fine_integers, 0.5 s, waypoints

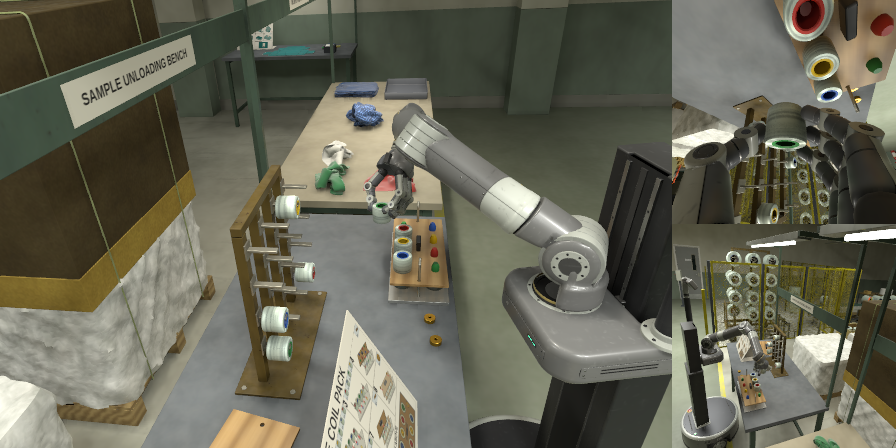R 373 -476 231, 40 48 -78, -73 68 4, 49, tips 0 -34 176, 30 30 177, 0 37 178, -30 30 177. Base. Camera 591 766 902, -5 -87 -50, -99 9 -5
37278,-47561,23101,-9832,23136,3999,4858,0,-3439,17551,3034,2994,17731,0,3750,17849,-3034,3011,17698,0,0,0

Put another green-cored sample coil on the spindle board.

28333,-59518,17243,-9862,23142,3840,3359,0,-2121,17242,3034,2590,17630,0,2305,17548,-3034,2655,17615,14,0,2
